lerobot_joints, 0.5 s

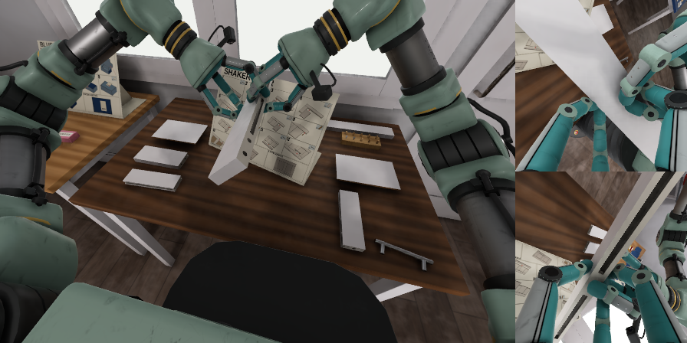R joints 85 9 -46 88 -113 108 134, 464 109 334, -14 72 -68, 3 69 72, 11, tips 0 -21 146, 7 7 143, -6 7 143. L joints 94 50 -66 100 -85 94 -62, 474 135 307, 0 -70 -71, 0 -71 70, 39, tips 0 56 146, -1 -10 146, -12 -10 141. Torso joints 276. Base. Head 13 48. Camera 103 20 530, 65 15 -75, 23 -97 0
{"right_j1.pos": 85.3, "right_j2.pos": 9.0, "right_j3.pos": -45.9, "right_j4.pos": 87.7, "right_j5.pos": -113.4, "right_j6.pos": 108.3, "right_j7.pos": 134.5, "right_grip.pos": 8, "right_thumb_x.pos": 0.0, "right_thumb_y.pos": -21.3, "right_thumb_z.pos": 146.5, "right_index_x.pos": 6.5, "right_index_y.pos": 7.3, "right_index_z.pos": 143.4, "right_middle_x.pos": -6.4, "right_middle_y.pos": 7.4, "right_middle_z.pos": 143.1, "left_j1.pos": 94.1, "left_j2.pos": 50.0, "left_j3.pos": -66.1, "left_j4.pos": 100.4, "left_j5.pos": -84.8, "left_j6.pos": 94.3, "left_j7.pos": -62.3, "left_grip.pos": 27, "left_thumb_x.pos": 0.0, "left_thumb_y.pos": 56.3, "left_thumb_z.pos": 146.2, "left_index_x.pos": -1.2, "left_index_y.pos": -9.9, "left_index_z.pos": 145.9, "left_middle_x.pos": -12.5, "left_middle_y.pos": -9.5, "left_middle_z.pos": 141.2, "t1.pos": 276.4, "forward.pos": 0.0, "left.pos": 0.0, "turn_left.pos": 0.0, "pan.pos": 13.2, "tilt.pos": 48.0}

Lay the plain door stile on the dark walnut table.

{"right_j1.pos": 85.2, "right_j2.pos": 9.0, "right_j3.pos": -45.9, "right_j4.pos": 87.8, "right_j5.pos": -113.4, "right_j6.pos": 108.3, "right_j7.pos": 134.5, "right_grip.pos": 0, "right_thumb_x.pos": 0.0, "right_thumb_y.pos": 5.7, "right_thumb_z.pos": 131.5, "right_index_x.pos": 0.8, "right_index_y.pos": -13.3, "right_index_z.pos": 134.4, "right_middle_x.pos": -2.6, "right_middle_y.pos": -13.2, "right_middle_z.pos": 135.1, "left_j1.pos": 93.9, "left_j2.pos": 50.1, "left_j3.pos": -65.9, "left_j4.pos": 100.4, "left_j5.pos": -84.6, "left_j6.pos": 94.1, "left_j7.pos": -62.4, "left_grip.pos": 47, "left_thumb_x.pos": 0.0, "left_thumb_y.pos": 71.7, "left_thumb_z.pos": 146.1, "left_index_x.pos": 21.6, "left_index_y.pos": -19.3, "left_index_z.pos": 146.3, "left_middle_x.pos": -35.4, "left_middle_y.pos": -22.1, "left_middle_z.pos": 145.6, "t1.pos": 276.4, "forward.pos": 0.1, "left.pos": 0.1, "turn_left.pos": 0.0, "pan.pos": 13.2, "tilt.pos": 48.0}
